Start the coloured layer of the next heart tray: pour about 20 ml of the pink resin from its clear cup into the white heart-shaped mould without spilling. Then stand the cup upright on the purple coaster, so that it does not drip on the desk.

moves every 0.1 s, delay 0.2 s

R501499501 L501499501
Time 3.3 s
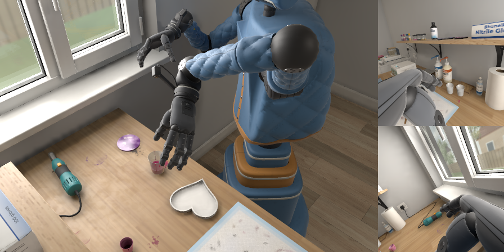C542 R470666525503543410400499496096t517487622i529606624m506607625r482607621e523702616 L482656401452582469471519594096t517513622i529394624m506393625r482393621e553586401

hold
Lr501511502
Lr504542495
Lr505563468
Lr504551450
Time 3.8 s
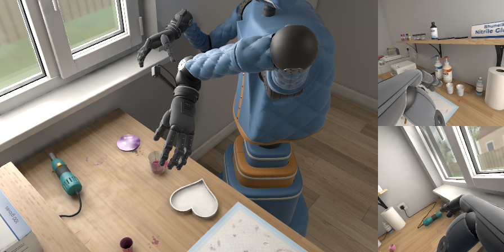C542 R470666525503543410400499496096t517487622i529606624m506607625r482607621e523702616 L482656401452582469471519594096t517513622i529394624m506393625r484410623e552586401

Lr501524457
hold
Lr500501493
Lr500499495
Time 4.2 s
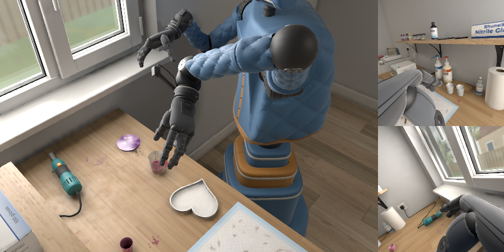C542 R470666525503543410400499496096t517487622i529606624m506607625r482607621e523702616 L482656401452582469471519594096t517513622i529394624m506393625r487461574e552586401

R501496500e499496502 L502496500
R502491500e499487508 L502491500e500494501
R502486500e500477511 L502485500e500487502
R502480501500500501500e501471511 L502480501e499481503
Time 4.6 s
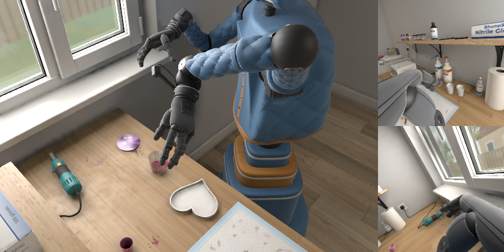C542 R470665525503543410400499496096t517487622i529606624m506607625r482607621e522699618 L482655401452582469471519594096t517513622i529394624m506393625r487460567e553584401

R502475501e500468510 L502475501500500501500e501478503
R502471501e497466508 L502472501e503477503
R501474501e499469506 L501474500e501478503
R500478501e502473504 L501478500e499478503
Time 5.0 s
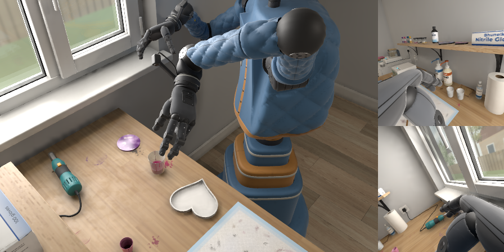C542 R470656525503543410400498496096t517487622i529606624m506607625r482607621e522689621 L483646401451582469470518594096t517513622i529394624m506393625r487460567e554578402

R501480500e503474503 L501479500e498478503
R502479500e503474503 L501478501e498478503
R501478501e502474503 L501478501e499478503
R501478501e501474503 L501478501e499479503
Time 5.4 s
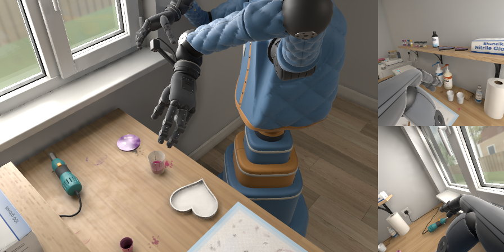C542 R470646525503543410400498496096t517487622i529606624m506607625r482607621e523676623 L483636401451582469470518594096t517513622i529394624m506393625r487460567e555568403

R501478501e501474503 L501478500e499479503
R501479500e502475502 L501479500e499479503
R501480500e502476502 L501480500e498479503
R501480501e502476502 L501479501e498480503
